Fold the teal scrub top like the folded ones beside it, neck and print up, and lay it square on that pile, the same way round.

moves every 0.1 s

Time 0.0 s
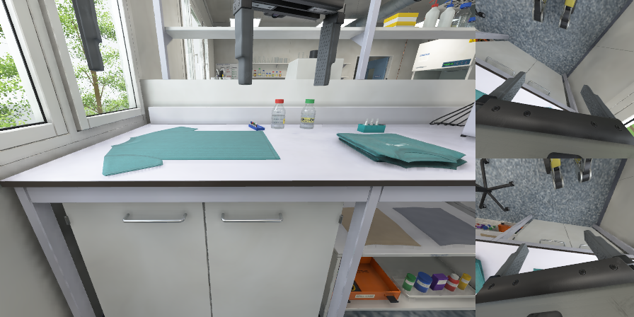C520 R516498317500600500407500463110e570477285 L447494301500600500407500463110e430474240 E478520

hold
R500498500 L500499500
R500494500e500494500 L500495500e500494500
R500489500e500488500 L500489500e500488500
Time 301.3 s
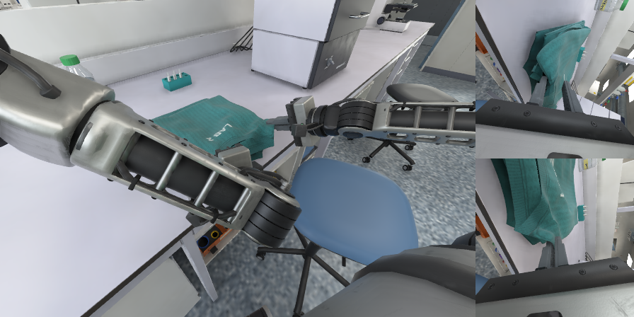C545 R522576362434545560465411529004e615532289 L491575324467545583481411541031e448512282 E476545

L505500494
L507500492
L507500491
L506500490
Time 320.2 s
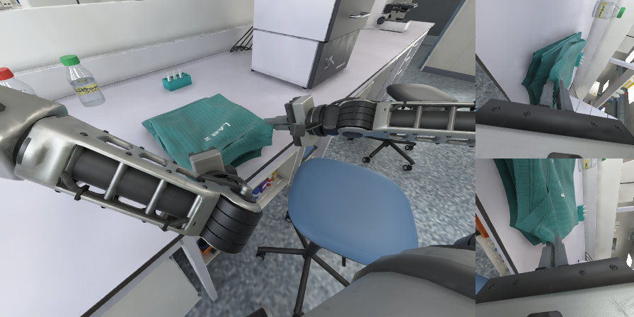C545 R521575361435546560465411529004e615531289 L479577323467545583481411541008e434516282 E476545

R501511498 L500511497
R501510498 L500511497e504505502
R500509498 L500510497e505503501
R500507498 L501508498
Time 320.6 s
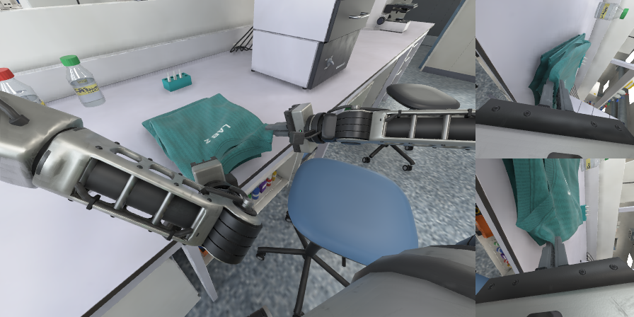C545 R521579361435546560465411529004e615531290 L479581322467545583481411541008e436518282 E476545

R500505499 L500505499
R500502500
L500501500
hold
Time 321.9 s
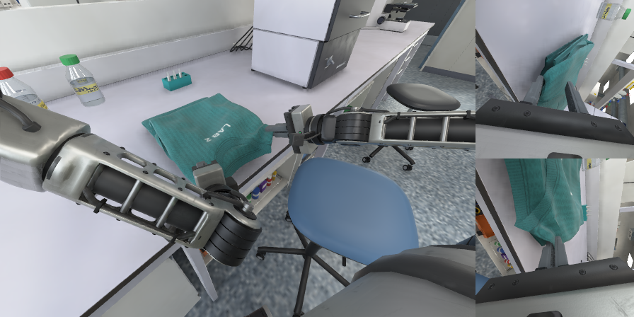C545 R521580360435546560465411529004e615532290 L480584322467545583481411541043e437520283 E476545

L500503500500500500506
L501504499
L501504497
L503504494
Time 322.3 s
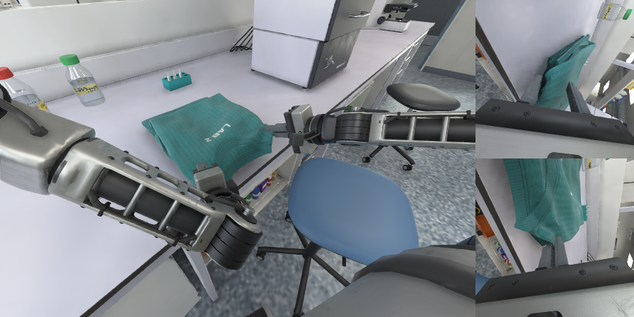C545 R521580360435546560465411529004e615532290 L480585321467545583481411541049e437521283 E476545

L505504491
L506503489
L506502487
L505500487
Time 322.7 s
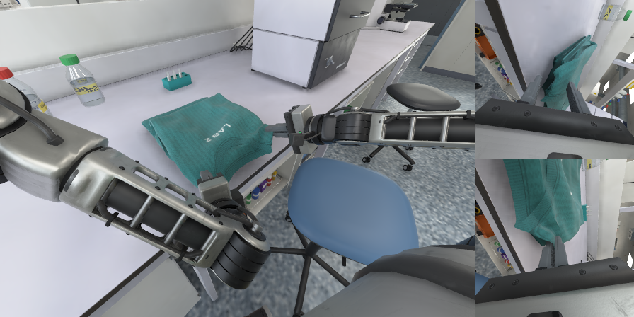C545 R521580360435546560465411529004e615532290 L482586316467545583481411541049e440523284 E476545

L505499488
L504497488
L504495488
L504494488
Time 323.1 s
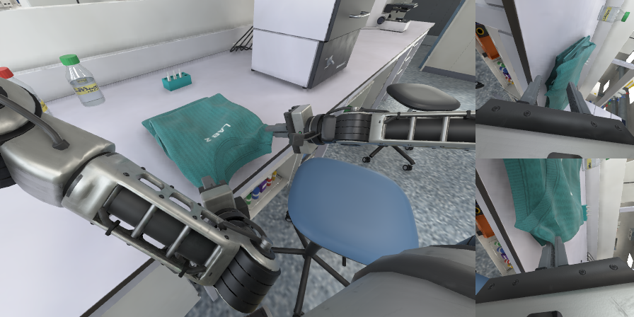C545 R521580360435546560465411529004e615532290 L484585312467545583481411541049e442524284 E476545

L504493488
L503492488e505497500
L502492488e505495500
L502492489
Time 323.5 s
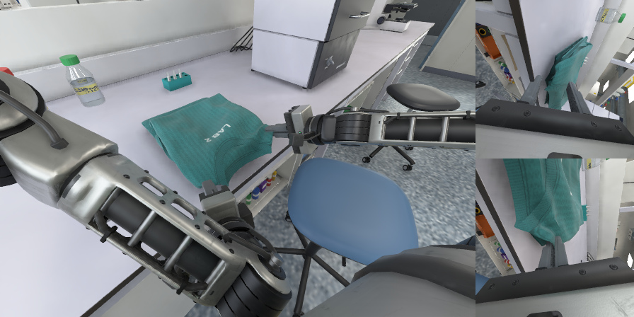C545 R521580360435546560465411529004e615532290 L485582306467545583481411541049e444523284 E476545

L502492490
L501495494
hold
hold
L500500500
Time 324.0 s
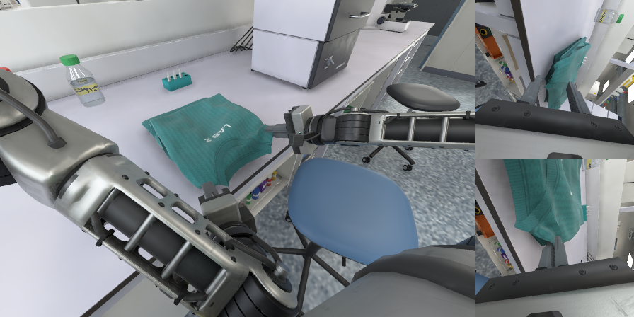C545 R521580360435546560465411529004e615532290 L486580303467545583481411541049e445523284 E476545

R500500500500500500510
R500502500500500499506
R499503500500500499505
R499504500499500499500
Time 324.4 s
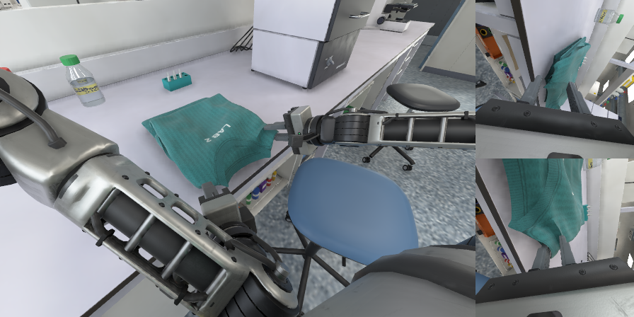C545 R521581360435546560464411529019e614532290 L486580303467545583481411541049e445523284 E476545

R500505500499500499510
R500505501
R499504500499500499512
R500504500
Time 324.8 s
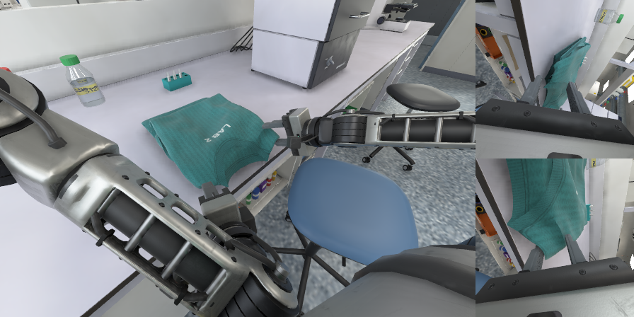C545 R521583361436548560463412531041e614532291 L486580303467545583481411541049e445523284 E476545

R500504500499500499508
R501504500499500499500
R501503499499500498500
R504503496499500498500
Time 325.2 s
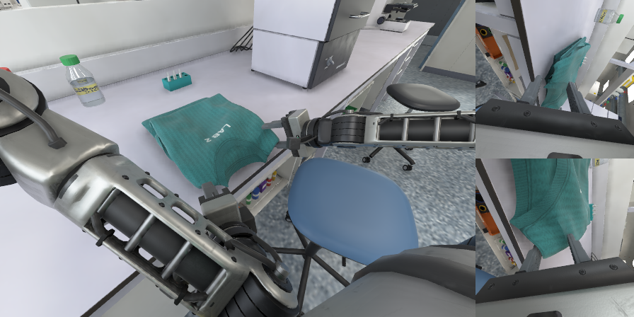C545 R521585360437550559461414532049e614532292 L486580303467545583481411541049e445523284 E476545

R507503493498501498500
R511503491
R512502490499501498500
R512502490498501498500
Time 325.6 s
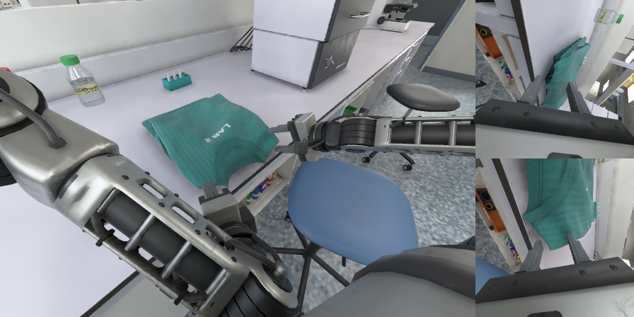C545 R526586356439553559459415534049e616532287 L486580303467545583481411541049e445523284 E476545

R511499491497502497500
R512494492496503496500
R512487493496503495500
R511483494496503495500
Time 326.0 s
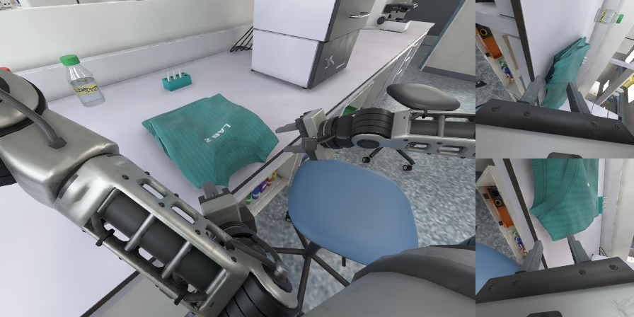C545 R531582353445560558456420541049e618531281 L486580303467545583481411541049e445523284 E476545

R509480495495504495500
R507481497494505495500
R504484499493505495500
R503486502492507494500
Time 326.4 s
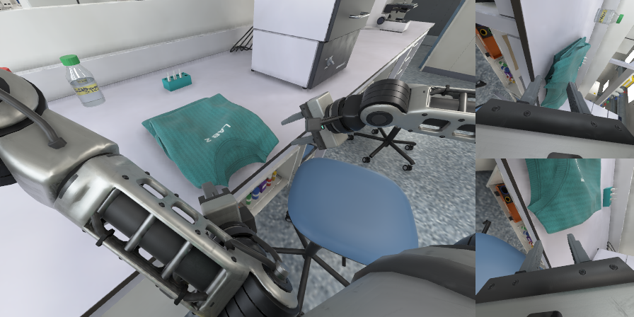C545 R534574352454569555453428551049e619531280 L486580303467545583481411541049e445523284 E476545

R503487504491508494500
R504488507491509494500
R504488509491509494500
R503489511491509494500
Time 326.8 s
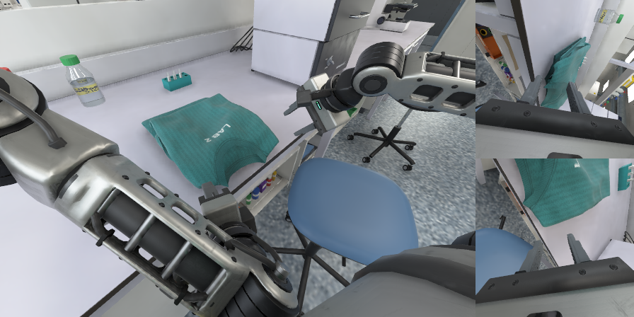C545 R536569355468580550455440567049e615530288 L486580303467545583481411541049e445523284 E476545

R503489513491508494500
R503490515491508494500
R502490516491508494500e482490524
R501491516492508495500e481487523
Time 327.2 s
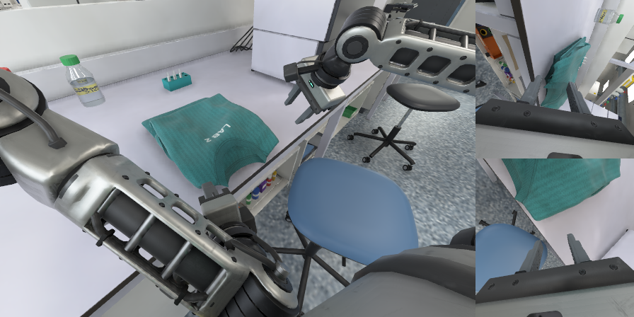C545 R537565361481589542459454579049e609527299 L486580303467545583481411541049e445523284 E476545

R501491517493507495500e483489520
R500492518493507495500
R499493519493506495500
R498493518493506496500
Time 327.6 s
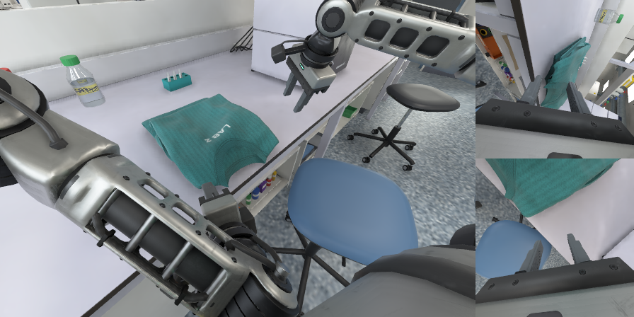C545 R537562369491594533465466587049e600523308 L486580303467545583481411541049e445523284 E476545

R498493517494506496500
R499495511
hold
hold
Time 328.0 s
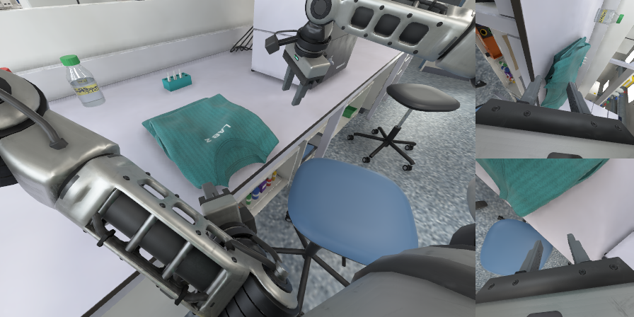C545 R536560373495595529468471590049e595521313 L486580303467545583481411541049e445523284 E476545

hold
L500500500 B500500501
B500500508
B500500522
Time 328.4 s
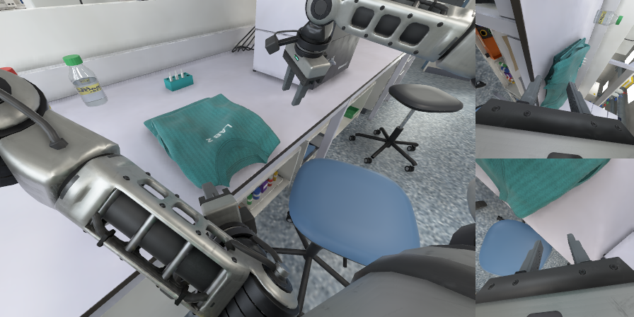C545 R536560373495595530468470590049e595521312 L486580303467545583481411541049e445523284 E476545

R498500500 B500500539
L499500500 B500500553
R498500500 B500500562
L499500500 B500500568
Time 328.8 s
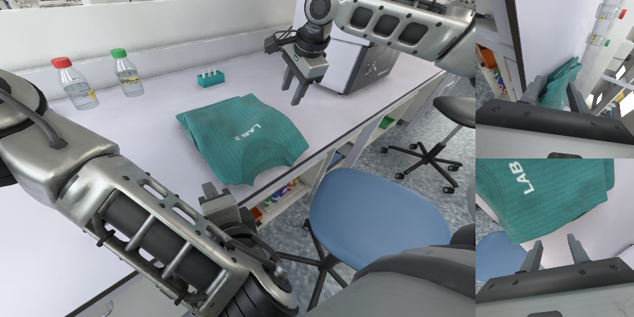C545 R536560373495595530468470590049e597521310 L486580303467545583481411541049e446523285 E476545

B500500571
B500500569
B500500563
B500500554
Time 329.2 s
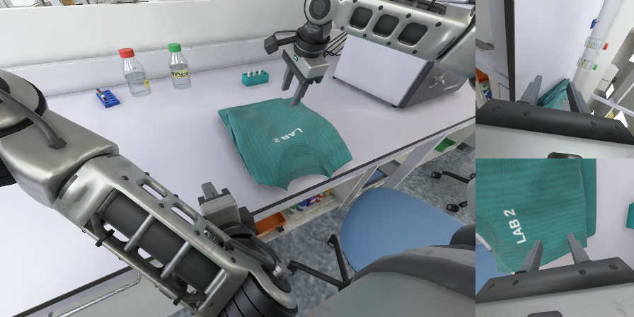C545 R536560373495595530468470590049e597521311 L486580303467545583481411541049e446523285 E476545

B500500541
R501500500 B500500525
L501500500 B500500510
R502500500
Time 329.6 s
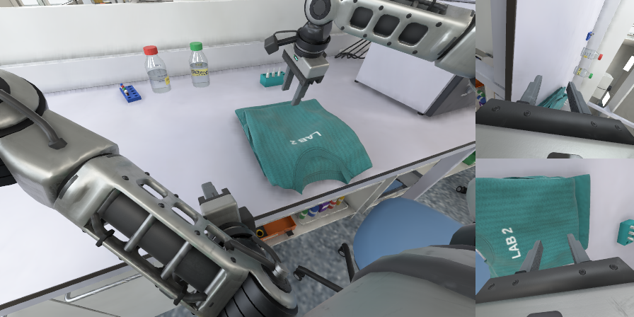C545 R536560373495595530468470590049e595521313 L486580303467545583481411541049e445523284 E476545

L501500500
hold
hold
E496500
E479497
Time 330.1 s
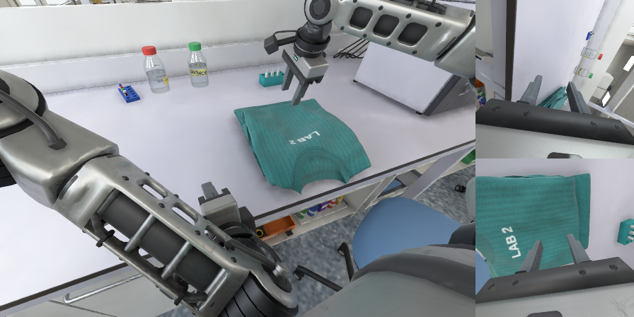C545 R535560373494595530467470590049e594521313 L485580303466545583481411541049e444523283 E475545

E452492
E429488
E423487
E442490
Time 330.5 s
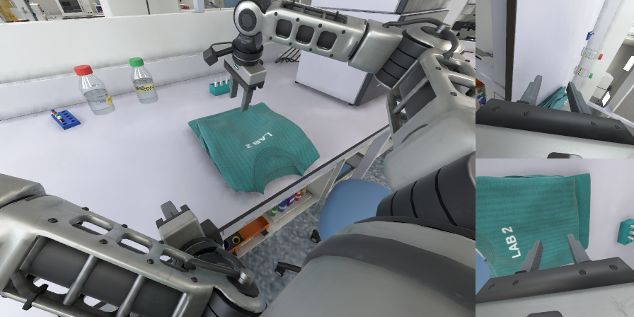C542 R495561377487595527444470577049e568522336 L466581296445545570470411534049e432524266 E460542

hold
hold
hold
hold
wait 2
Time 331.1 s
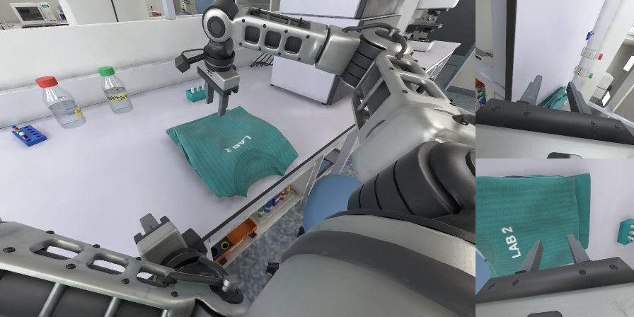C541 R483561376485595526438470573049e560522340 L461581293440545566468411532049e429524261 E455541

R498500505499500499500
R497501511
R495502515498500498500
R495502518498501498500
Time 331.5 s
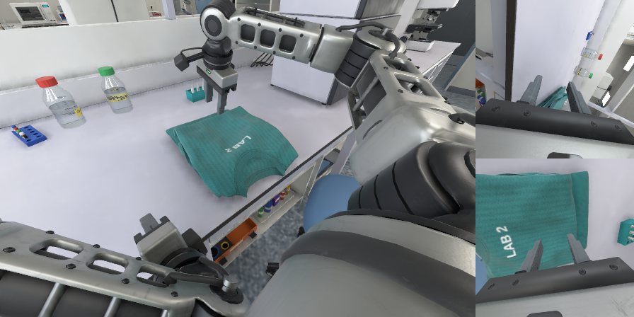C541 R482562380486596524438473573049e556522341 L461581293440545566468411532049e429524261 E455541

R494504519497501498500
R493505520497500498497
R493507521497500497500
R493508521497501497500
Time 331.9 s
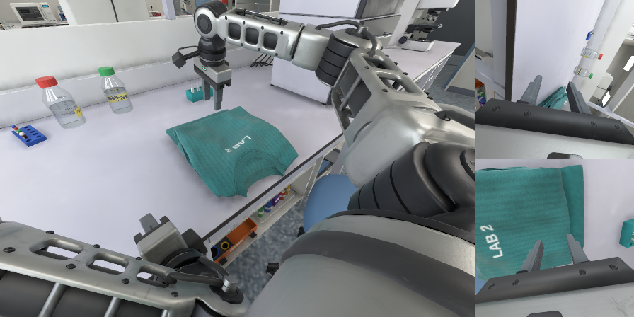C541 R480563387489597520437478575046e547522343 L461581293440545566468411532049e429524261 E455541

R493510520497501497500
R493511519497501497500
R494512516497501497500
R495512514497501497497
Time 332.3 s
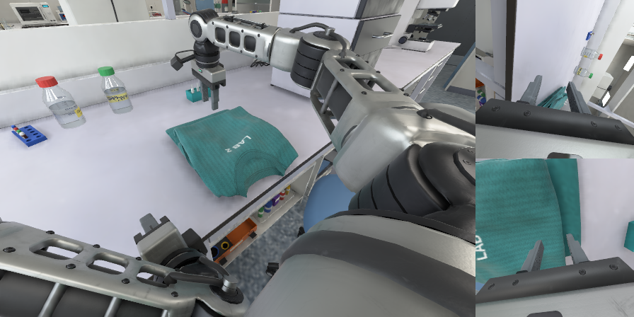C541 R477568397495599514438486577046e535523344 L461581293440545566468411532049e429524260 E455541

R495514511497500497497
R496516510498500497500
R496516508499500497500
R497516507500500497500
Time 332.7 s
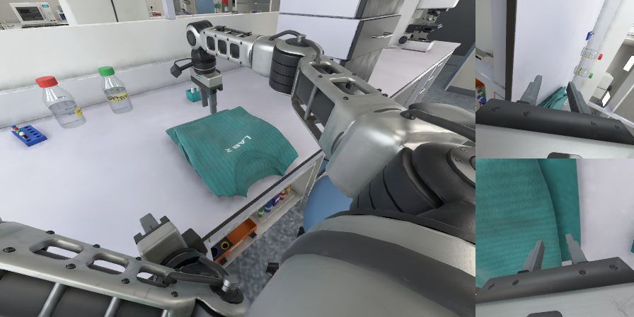C541 R475575401499599510437492578043e525525343 L461581293440545566468411532049e429524260 E455541

R498514505500500497500
R499512503
R499506501500500499500
hold
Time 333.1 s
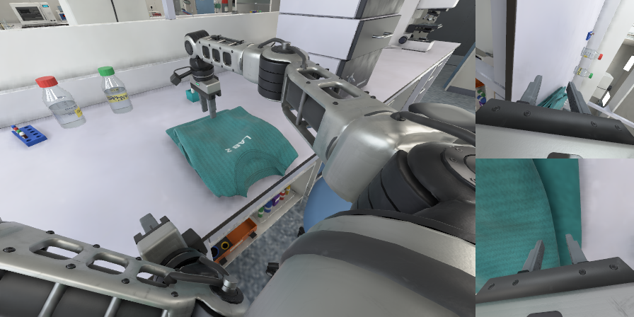C541 R474580402502599510437494578043e520527342 L461581293440545566468411532049e429524260 E455541

R500500500
hold
hold
R500502501
R500505501
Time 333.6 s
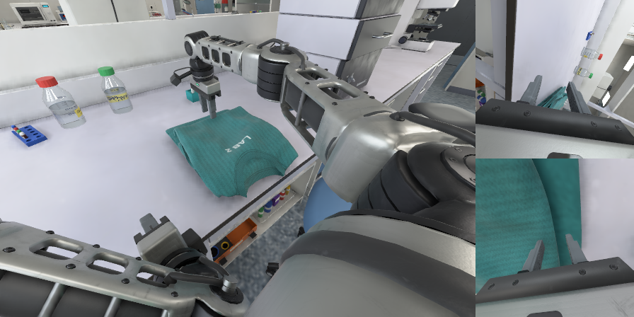C541 R474580403503599510437494578043e520528342 L461581293440545566468411532049e429524261 E455541

R500506500
R500505500
R500505500
R500505500
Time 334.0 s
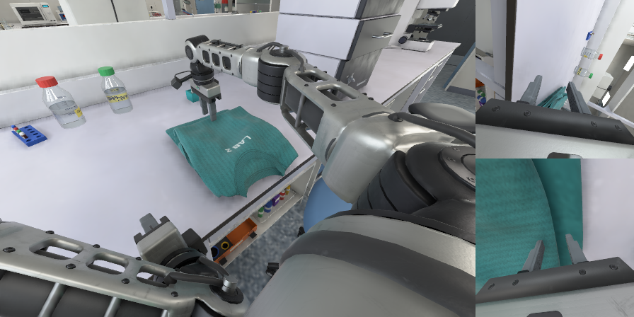C541 R474583402502599510437494578043e520529342 L461581293440545566468411532049e429524261 E455541

R500505500499501500500
R500506500
R499506500
R500505500
